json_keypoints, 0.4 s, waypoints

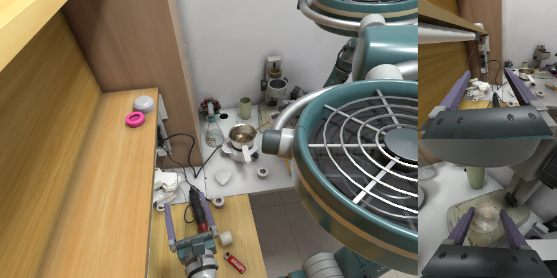R 332 -471 51, 77 -25 -59, -31 -95 0, 60. L 480 208 291, 56 -83 0, -83 -56 0, 80. Camera 250 494 852, 30 -64 -70, -94 -31 -12
{"right": {"points": [239.5, -441.4, 121.4, 344.3, -433.0, 51.1, 319.8, -509.1, 50.9]}, "left": {"points": [412.3, 307.3, 291.3, 439.0, 180.1, 291.1, 521.2, 236.5, 291.0]}}

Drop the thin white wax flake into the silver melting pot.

{"right": {"points": [230.0, -429.7, 139.1, 333.1, -418.4, 66.7, 310.6, -495.2, 66.9]}}
